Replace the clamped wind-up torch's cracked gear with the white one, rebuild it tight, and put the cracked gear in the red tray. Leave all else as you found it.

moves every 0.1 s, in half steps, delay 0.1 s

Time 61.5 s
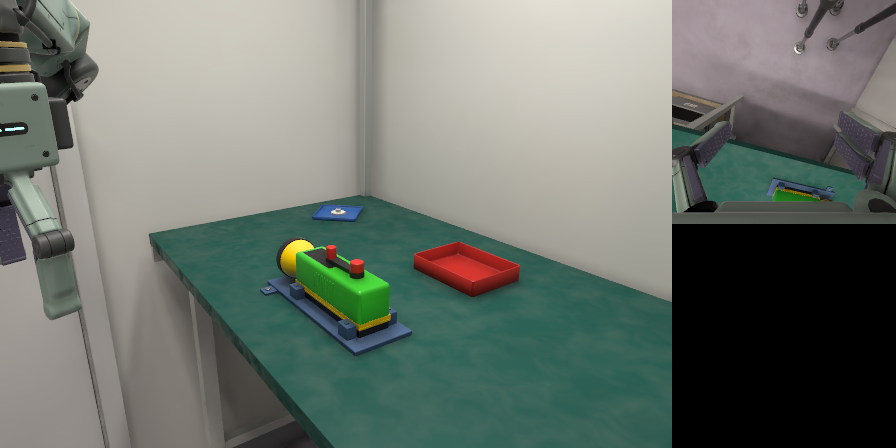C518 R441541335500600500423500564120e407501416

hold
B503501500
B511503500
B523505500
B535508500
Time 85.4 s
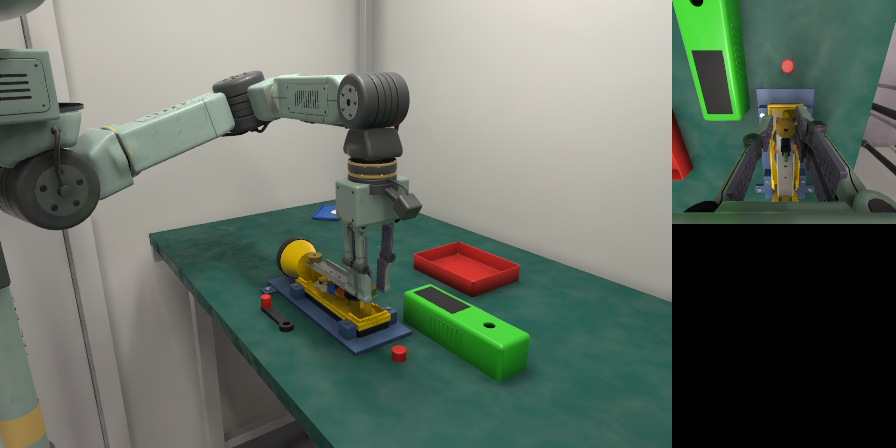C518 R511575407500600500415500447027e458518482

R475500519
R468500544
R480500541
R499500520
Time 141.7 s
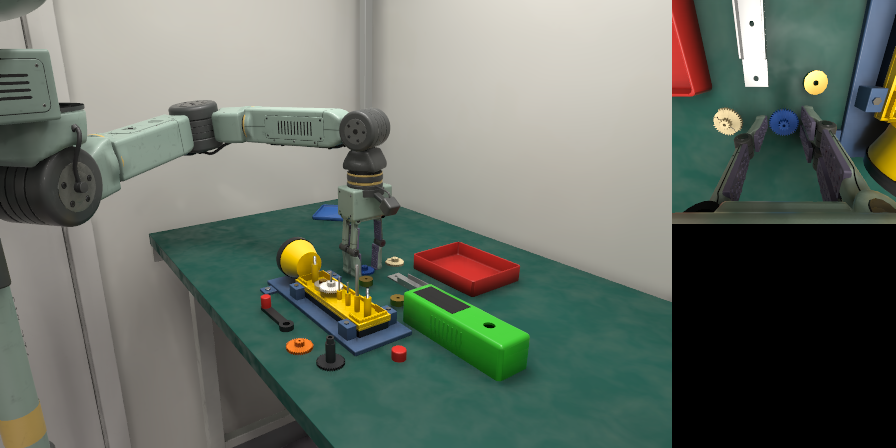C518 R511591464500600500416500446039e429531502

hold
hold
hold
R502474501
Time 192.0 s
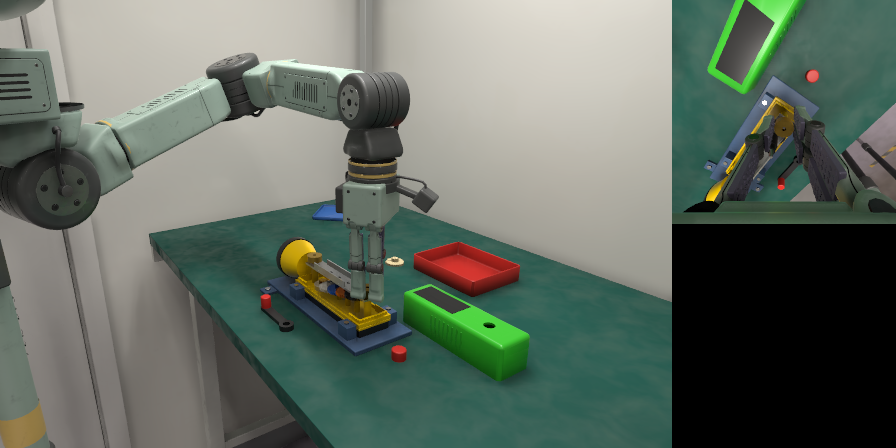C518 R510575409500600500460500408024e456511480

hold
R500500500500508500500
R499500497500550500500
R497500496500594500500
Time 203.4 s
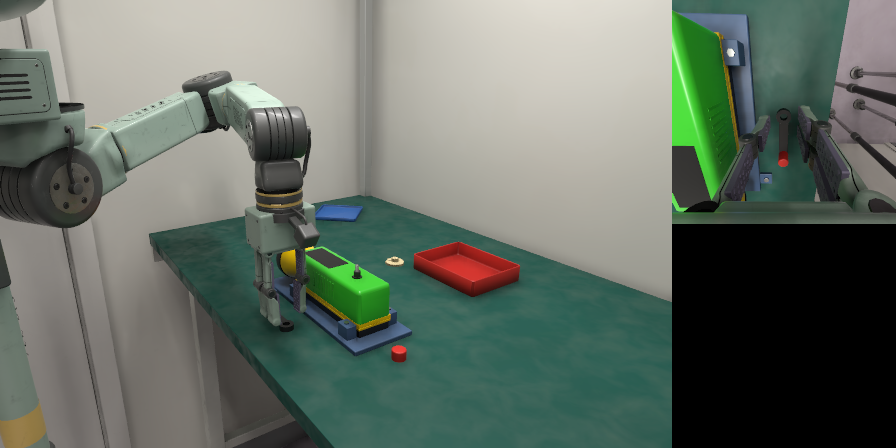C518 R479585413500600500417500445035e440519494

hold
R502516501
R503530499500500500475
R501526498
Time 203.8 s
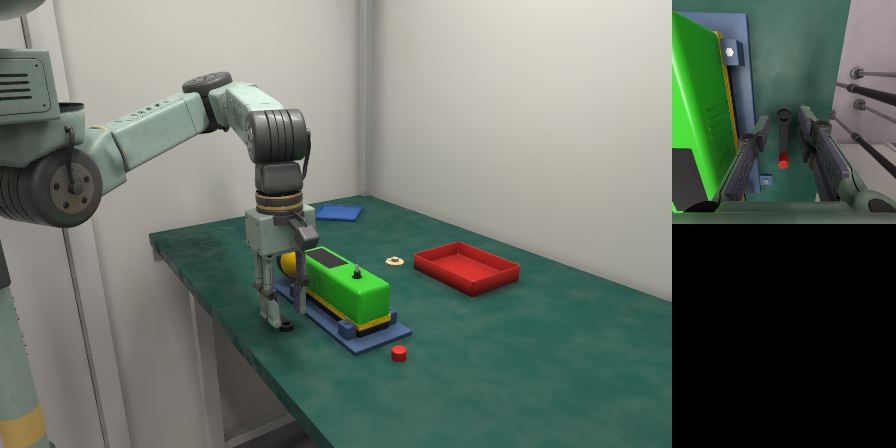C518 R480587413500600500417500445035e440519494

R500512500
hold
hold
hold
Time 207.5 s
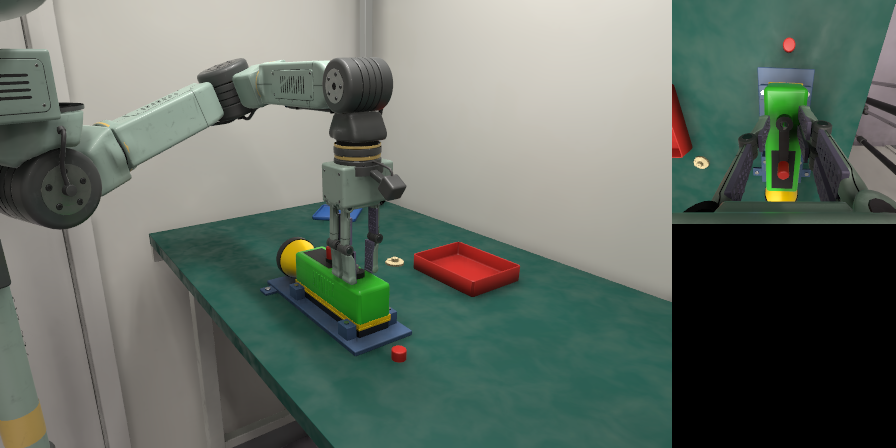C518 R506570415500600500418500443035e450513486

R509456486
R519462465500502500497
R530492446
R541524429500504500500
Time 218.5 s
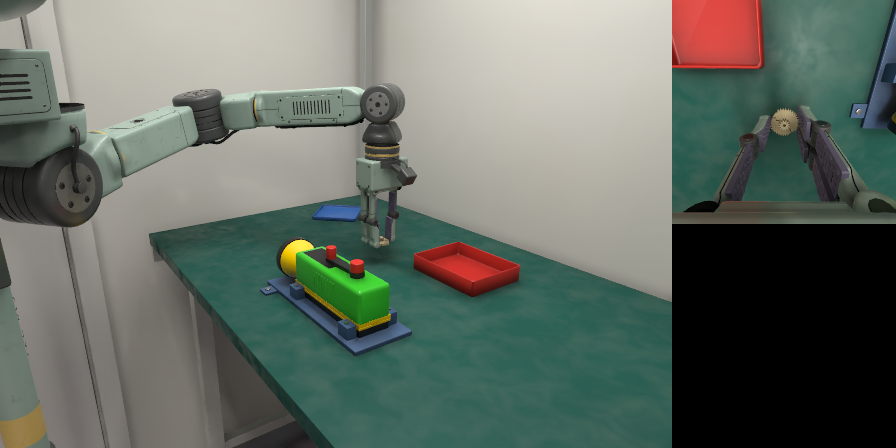C518 R522581476499600499416499446034e432526500

R608490450
R608492452
R604494455
R582504464
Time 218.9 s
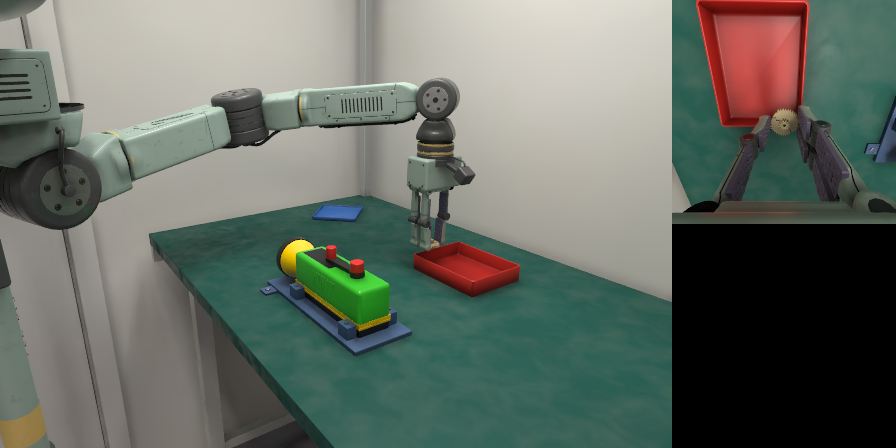C518 R544578466499600499416499446034e454526487

R559514475
R529514490
R511508496
hold
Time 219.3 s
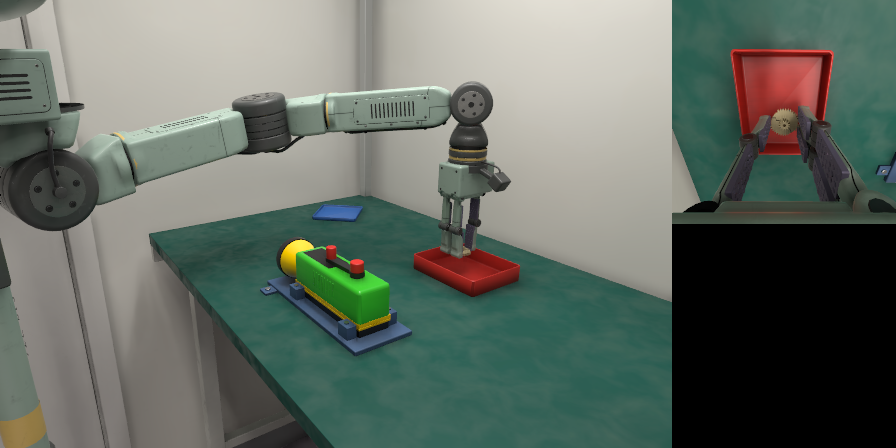C518 R555580461500600500416500446034e466527476

hold
R500520500
R500540500
R500546500
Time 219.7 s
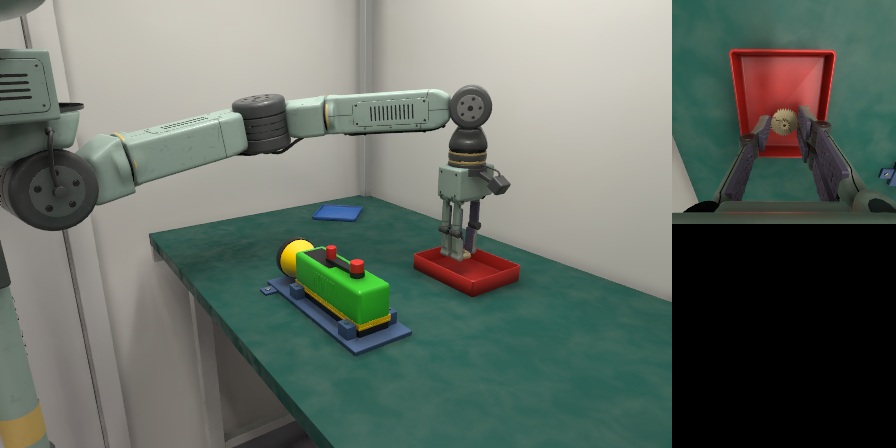C518 R555584461500600500416500446034e466529476

R499534502
R500522500
R500512500500500500514
hold
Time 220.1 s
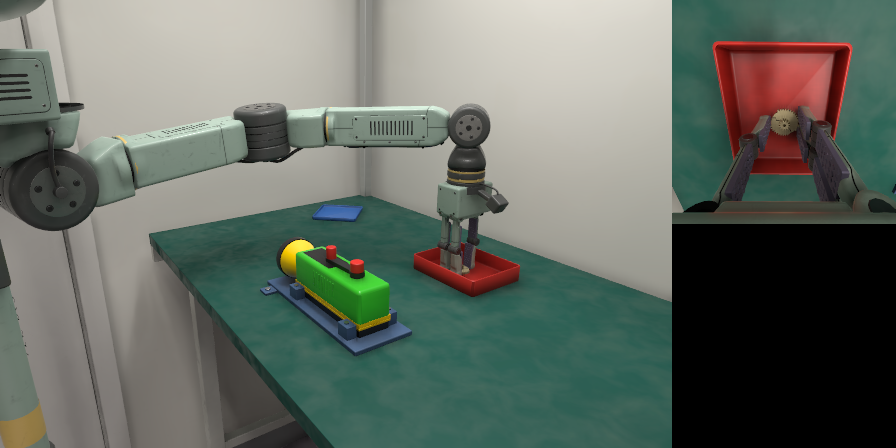C518 R555590461500600500416500446034e466531477

hold
hold
hold
hold
R500478500
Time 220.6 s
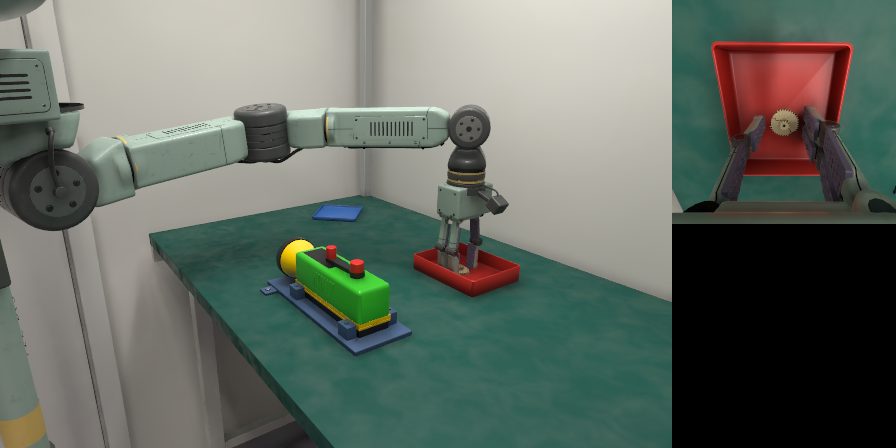C518 R555590461500600500416500446048e466532477

R496452500500500500532
R483426494
R467418491
R455416487
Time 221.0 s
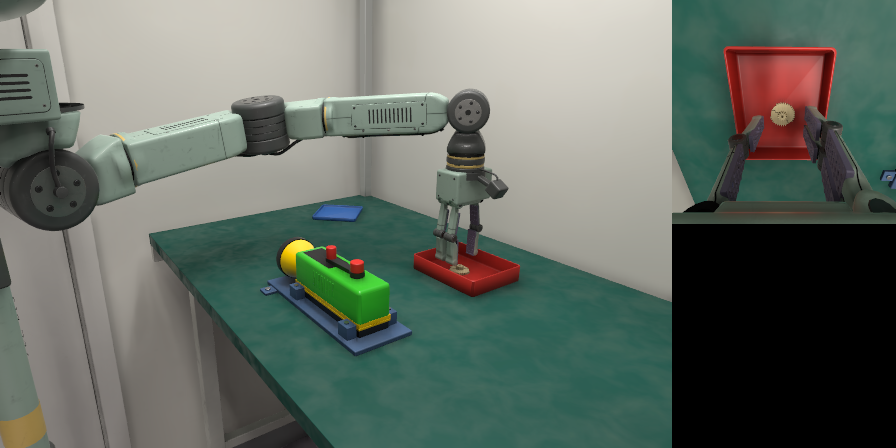C518 R553581461500600500416500446054e464527477

R449420486
R451430487
R459440489
R477464493
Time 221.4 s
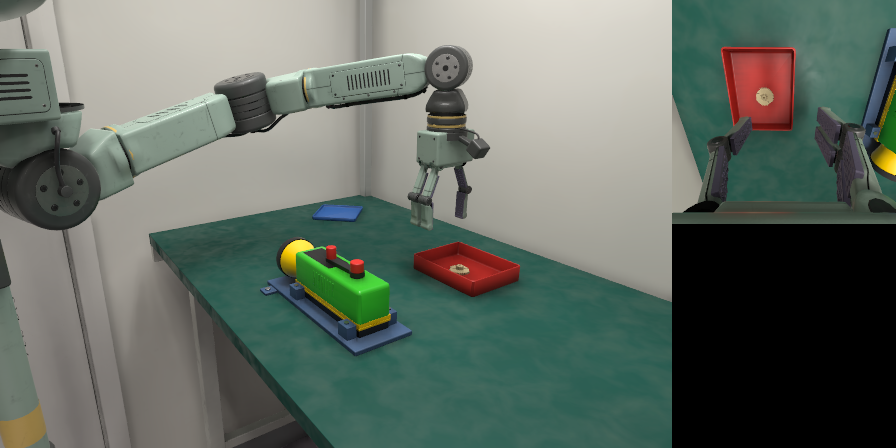C518 R543564458501600500416501446080e457518482

hold
R498500499
hold
hold
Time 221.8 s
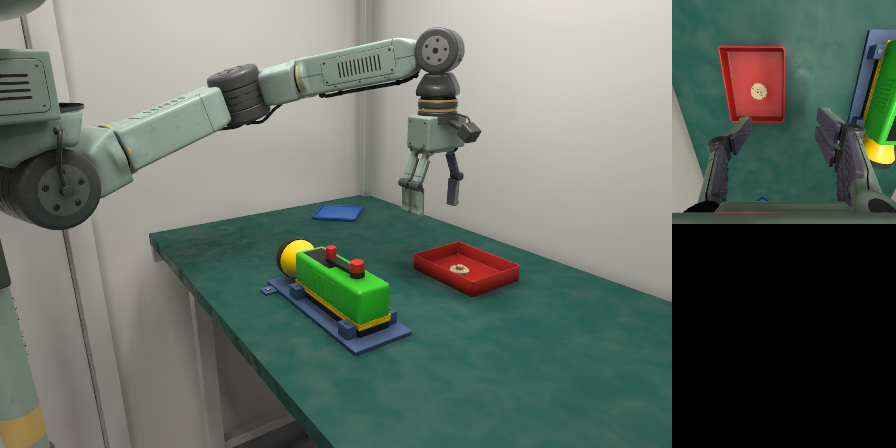C518 R540560457500600500416500446080e455516483

hold
hold
hold
hold
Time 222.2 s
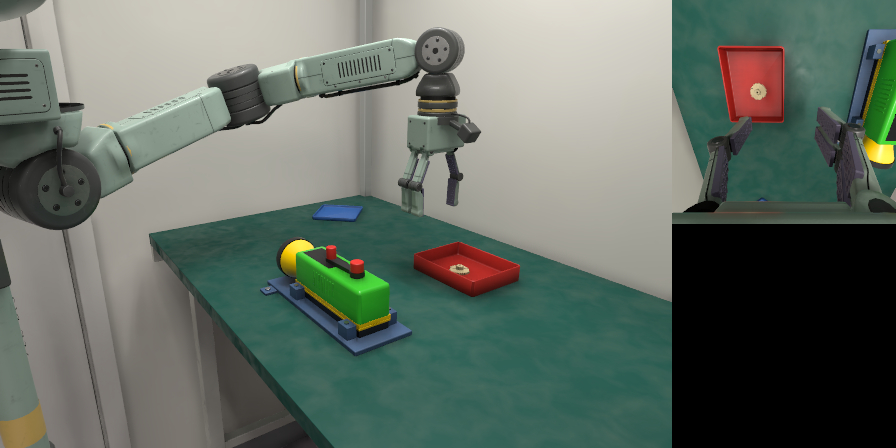C518 R540560457500600500416500446080e455516483

hold
hold
hold
hold
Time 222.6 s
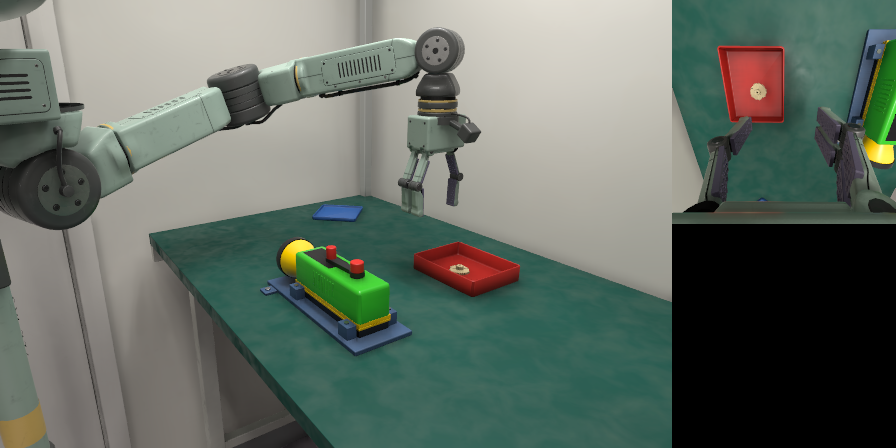C518 R540560457500600500416500446080e455516483

done
